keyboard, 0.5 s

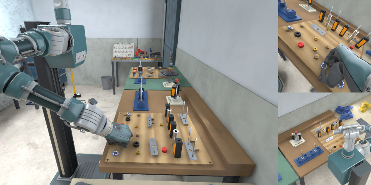R -79 443 527, -9 95 29, 95 0 32, 10, tips 18 29 106, 18 63 108, 6 44 68, -10 40 60, -21 40 54. Base. Camera 440, 0 38 92, 100 -1 0

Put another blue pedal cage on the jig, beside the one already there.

> d5 r57 w20 x3 middle 0 0 -1 ring 0 1 0 little 0 0 -1
